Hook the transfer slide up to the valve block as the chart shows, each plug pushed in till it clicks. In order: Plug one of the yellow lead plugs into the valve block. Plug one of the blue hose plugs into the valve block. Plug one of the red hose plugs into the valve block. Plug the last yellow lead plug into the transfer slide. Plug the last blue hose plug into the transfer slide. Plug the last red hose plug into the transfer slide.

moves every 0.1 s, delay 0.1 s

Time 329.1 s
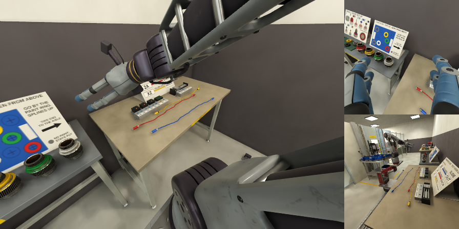C537 R443538333414542531526483595126t518426647i518574647m482574647r482426647e536476235 E453537

hold
B500498500
B500492500
B500483500
B500475500
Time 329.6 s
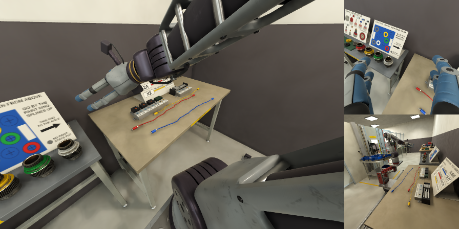C537 R443538333414542531526483595126t518426647i518574647m482574647r482426647e536476235 E453537

B500467500
B501460500
B501453500
B500447501
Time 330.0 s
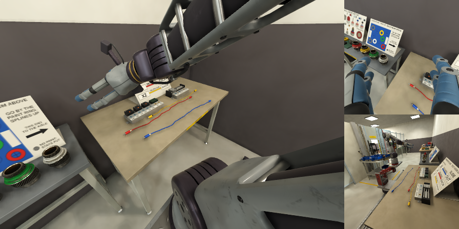C537 R443538333414542531526483595126t518426647i518574647m482574647r482426647e536476235 E453537

B500442501
B500438500
B500434500
B501431501
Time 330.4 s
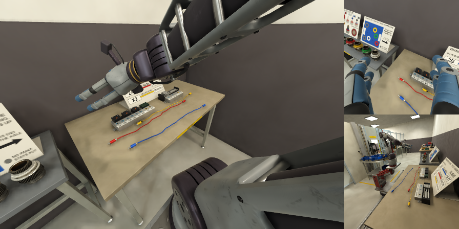C537 R443538333414542531526483595126t518426647i518574647m482574647r482426647e534476233 E453537

B501429501
B500429500
B500429500
B500431500
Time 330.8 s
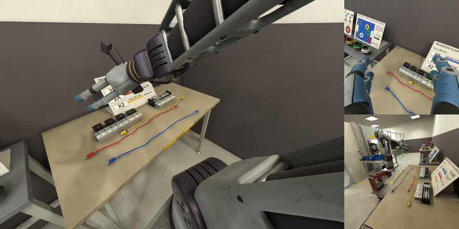C537 R443538333414542531525483595126t518426647i518574647m482574647r482426647e536476235 E453537

B500433501
B501436501
B501439500
B500445500
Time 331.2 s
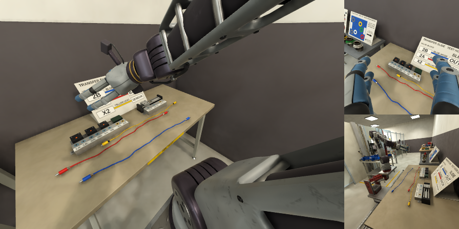C537 R443538333414542530525483595126t518426647i518574647m482574647r482426647e534476233 E453537

B500451500
B500457500
B500463500
B500471501
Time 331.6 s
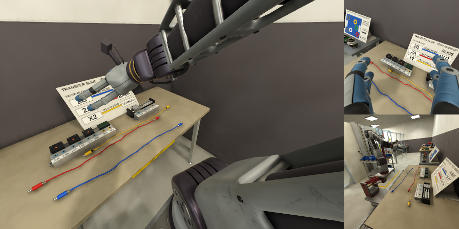C537 R443538333414542530525483595126t518426647i518574647m482574647r482426647e536476235 E453537

B500479500
B500488500
hold
hold
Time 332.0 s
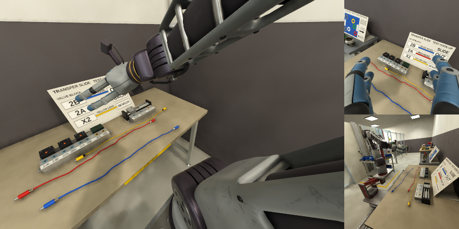C537 R443538333414542530525483595126t518426647i518574647m482574647r482426647e536476235 E453537

hold
hold
hold
E510503
E536510
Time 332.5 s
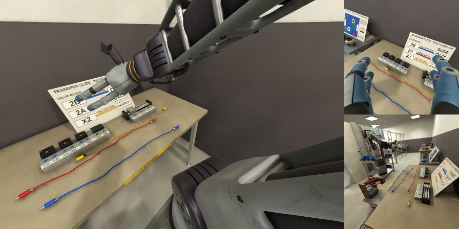C537 R443538333414542531526483595126t518426647i518574647m482574647r482426647e536476235 E453537

E568519
E593526
E600528
E585524
